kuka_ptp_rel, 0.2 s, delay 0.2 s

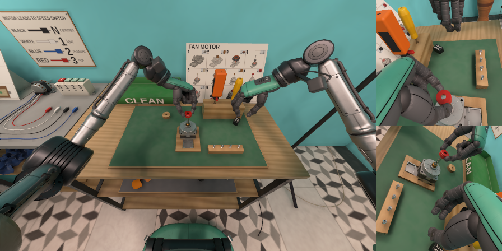R joints 50 45 -21 104 87 -95 -37, 485 -199 154, 0 0 -100, 25 97 0, 20, tips 15 29 124, 23 64 125, 6 64 125, -10 40 66, -21 39 59. L joints 62 20 -37 88 79 -90 -6, 500 1 146, -35 -18 -92, -46 89 1, 12, tips 16 -26 125, 16 -63 126, 7 -44 65, -10 -43 58, -21 -41 53. Torso joints 225. Base. Head 0 39. Camera 149 0 454, 68 0 -74, 0 -100 0

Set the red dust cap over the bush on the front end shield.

R: GRIP(20.3)
L: PTP_REL {A1 -0.17, A2 -0.05, A3 -0.23, A4 -0.33, A5 -0.15, A6 0.05, A7 -0.20}
L: GRIP(0.0)
L: SET_middle({middle_x 0.0, middle_y 0.1, middle_z 0.9})
L: SET_little({little_x 0.5, little_y -0.4, little_z 1.1})
